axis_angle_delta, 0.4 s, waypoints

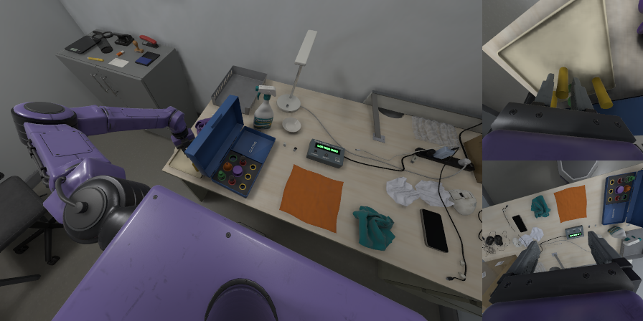R 428 -264 629, 0 0 -100, 0 100 0, 94. L 379 430 51, -12 -17 -98, 82 -57 0, 34. Base. Head 25 62. Camera 109 27 747, 43 20 -88, 42 -91 0

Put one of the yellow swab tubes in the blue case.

right position: -0.1 0.0 0.0
left position: 0.0 0.0 -0.5; rotation: 0.04 -0.85 -0.52 0.4
base: 0.0 0.0 0.0
head: -0.3 -0.1
